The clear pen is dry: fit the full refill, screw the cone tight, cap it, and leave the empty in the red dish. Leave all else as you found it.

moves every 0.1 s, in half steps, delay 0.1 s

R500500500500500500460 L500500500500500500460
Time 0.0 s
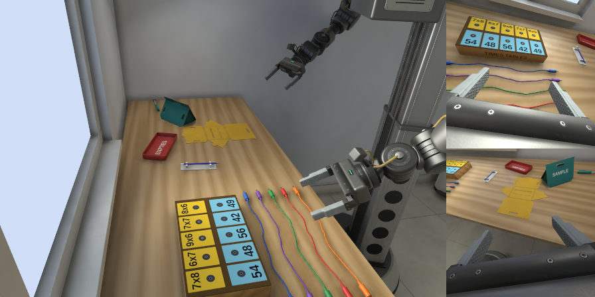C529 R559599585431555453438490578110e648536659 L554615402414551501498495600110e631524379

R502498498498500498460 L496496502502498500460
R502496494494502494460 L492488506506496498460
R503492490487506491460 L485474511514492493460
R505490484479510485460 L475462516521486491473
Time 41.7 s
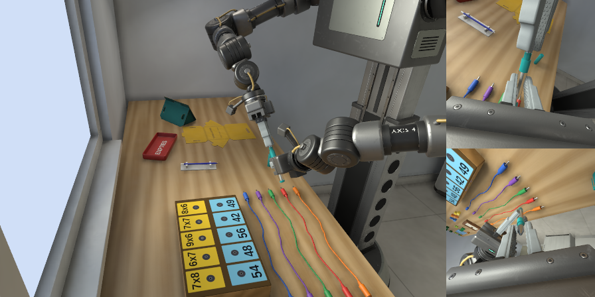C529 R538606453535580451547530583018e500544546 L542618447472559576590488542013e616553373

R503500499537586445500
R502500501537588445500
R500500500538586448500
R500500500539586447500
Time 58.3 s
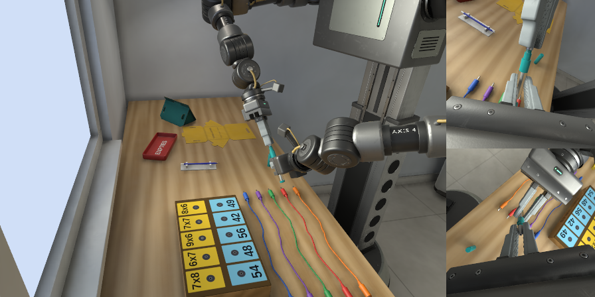C529 R537605453535580451461465415010e494519539 L542618447472559576590488542013e616553373

hold
hold
R494486508
R487474520
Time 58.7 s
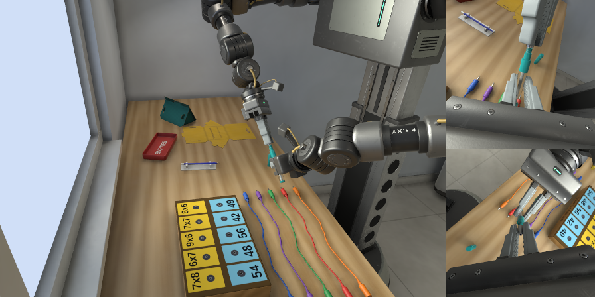C529 R537604454535580451461465415010e493518540 L542618447472559576590488542013e616553373

R475476536505500503500
R467494552513502506500
R459526564522504510500
R454554568529506515500e499486497
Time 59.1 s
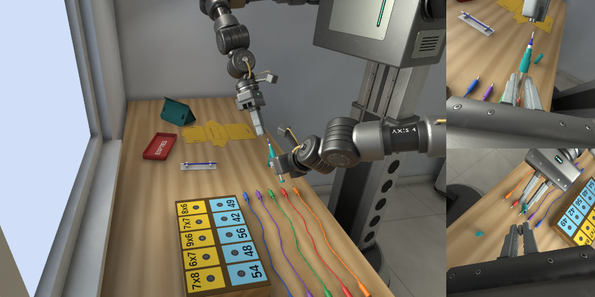C529 R530603464530585457461470413010e491512545 L542618447472559576590488542013e616553373

R451568573531508519500e503494485
R451568573531508519500
R451568576531508519500
R451566576531508519500
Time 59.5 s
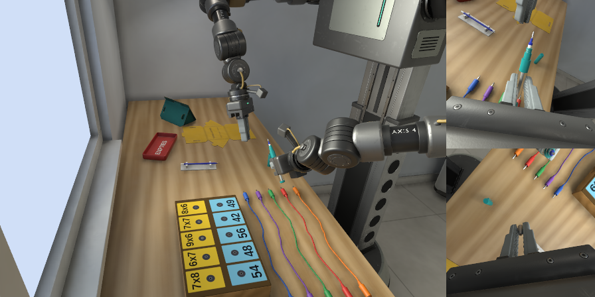C529 R519618480516596477459485410010e492513542 L542618447472559576590488542013e616553373

R451566573530508520500e507534490
R453566572530508520500e508546496
R463564557523506516500e510556500
R475560541517504511500e511552498
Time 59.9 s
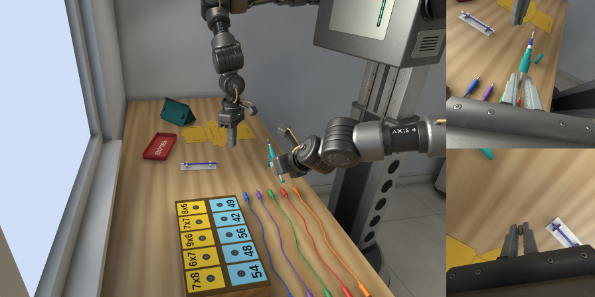C529 R510632495503600496455498411010e493522541 L542618447472559576590488542013e616553373

R488552521
R496540507
R500526500
R501512498500500500516
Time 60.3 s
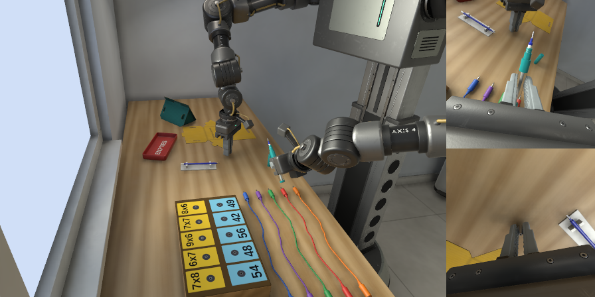C529 R508641497500600500454500411010e495529540 L542618447472559576590488542013e616553373

R500504500
R500502500
hold
hold
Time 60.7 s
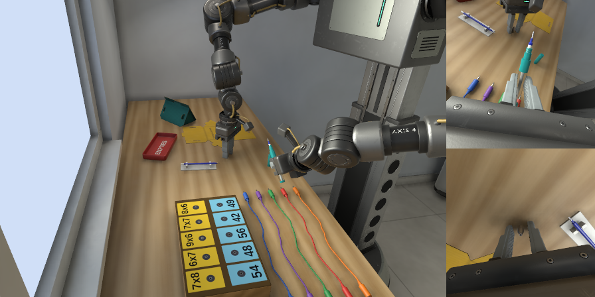C529 R508641497501600500454500411026e496529540 L542618447472559576590488542013e616553373

hold
R500480500 L502500501496498502500
R501460498500502500500 L501500503491496506500
R507446493499508497500 L501500503483492510500
R516440484500514493500 L502498504477490513500
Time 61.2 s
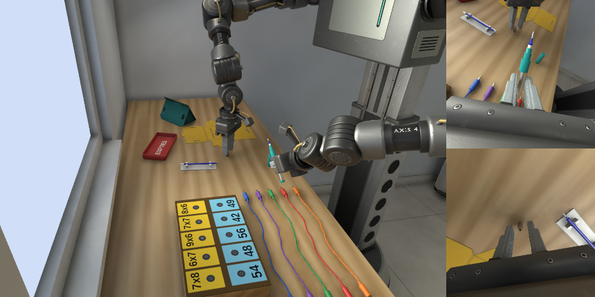C529 R508634497501600500452500412026e494524541 L542618447468563571589494546013e618553373

R525446471500522486500 L502498504472488513500
R533454459501528481500 L502498504469488513500
R536462457504532481500 L503500502468488515500
R536462457504532481500 L503498502468488515500
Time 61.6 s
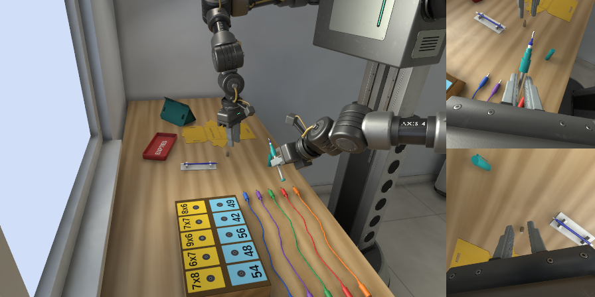C529 R515624489513599499436508423026e494520538 L542618448455573552584514552013e621554372

R536460457504532481500 L503498502468488512500e493506507
R535460459506532480500 L502498504466490511500
R535460456506532480500 L502498504466490511500
R535462456506532480500 L503496502466488511500
